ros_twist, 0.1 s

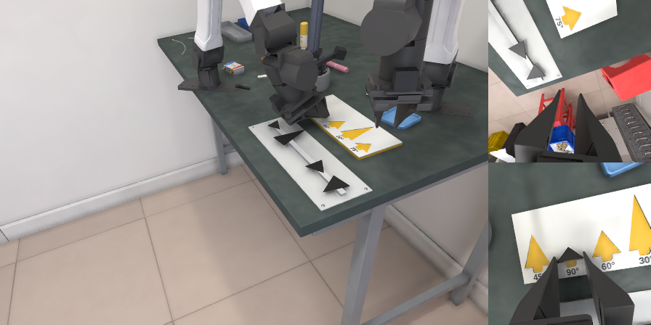R 175 64 23, -30 31 -90, 72 69 0, 39. L 368 210 125, 12 5 -99, -20 98 2, 27. Camera 918 199 446, -72 -34 -61, -37 92 -9

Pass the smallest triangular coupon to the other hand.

right_twist: {linear: {x: 0.003, y: 0.006, z: 0.011}, angular: {x: 0.04, y: -0.03, z: 0.00}}
right_gripper: {position: 0.039}
left_twist: {linear: {x: 0.000, y: 0.000, z: 0.000}, angular: {x: 0.00, y: 0.00, z: 0.00}}
left_gripper: {position: 0.027}
